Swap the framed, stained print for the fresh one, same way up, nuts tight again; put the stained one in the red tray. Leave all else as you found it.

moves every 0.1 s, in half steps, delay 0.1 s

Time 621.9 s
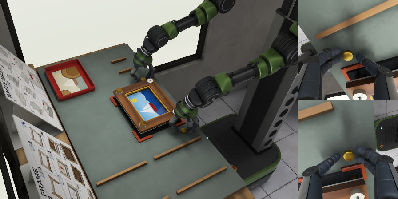C545 R506743529504600501595496532032t500475645i512524647m488524647e592661575 L548743451505600500400505498031t500524645i512476647m488476647e640660482

Rt500505500i500494500m500495500 Lt500498500i500501500m500501500
Ri500498500 Lt500496499i500503499m500503499
Rt500504498i500498499m500497498 Lt500493497i500505498m500505498
Rt500508497i500496498m500494498 Lt500492497m500507498
R502498500t500510496i500494497m500493497 L502496501t500492497i500506498m500507498
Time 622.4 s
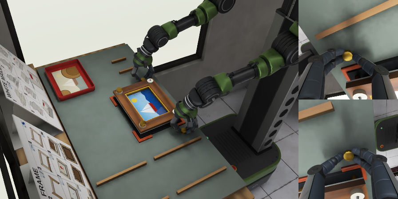C545 R506743529504600501595496532017t500482645i512515647m488517647e592661575 L548743451505600500400505498017t500517645i512483646m488483646e640660482

R502488500t500509497i500495498 L502488501t500493498
R502472500i500495498m500492497 L502472501i500506498
R502438501 L502438501
R503406497m500492498 L501408504
R510394483500498500500 L492396518
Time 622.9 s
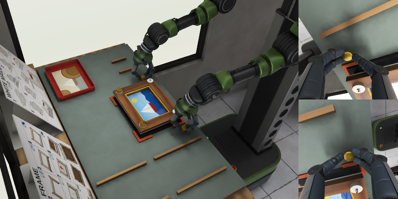C545 R506738529504600501595496532016t500483645i512515646m488517646e593662576 L548738451504600500400504498017t500517645i512483646m488483646e641661483

R522400462500494500500 L482402537500502500500
R533432434500490500500 L464434564
R543466415500486500500 L454466581
R537494423500488500500 L458494574500502500500
R528508446 L472506552
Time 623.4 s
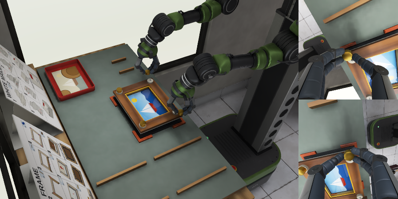C545 R511724518504600502593496537016t500483645i512515646m488517647e596662575 L543724461504600500400504498017t500517645i512483646m488483646e641661486

R516508471500496500500 L487508530502502501500
hold
hold
hold
hold
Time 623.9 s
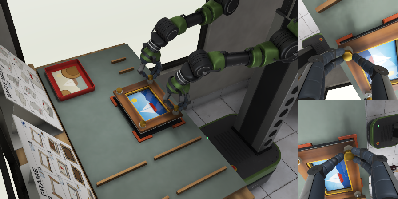C545 R513725513504600502592496540016t500483645i512515646m488517647e596662572 L540725466504600500400504500017t500517645i512483646m488483646e639660487

hold
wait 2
R502504501 L500504500
R501510504 L500508500
R501514504 L500512500498498500500
R500514502 L500512500
